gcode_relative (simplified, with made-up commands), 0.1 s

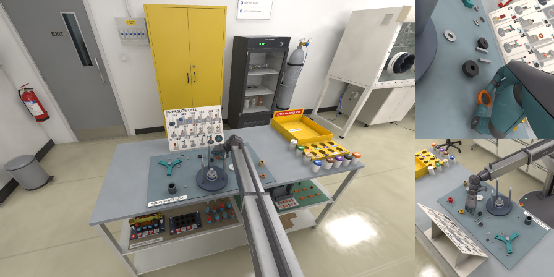R 892 146 5, 16 -7 -98, 48 88 2, 9, tips 17 27 104, 18 68 105, 6 34 82, -8 30 74, -17 31 65. Base. Camera 43 176 757, 82 4 -57, 5 -100 0

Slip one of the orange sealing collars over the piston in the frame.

G91 G1 X-0.1 Y-0.1 Z2.0 A0.0 B0.0 C0.0 S0.0
M100 (middle) 0.0 -0.1 -1.1
M100 (little) 0.2 0.4 -1.0
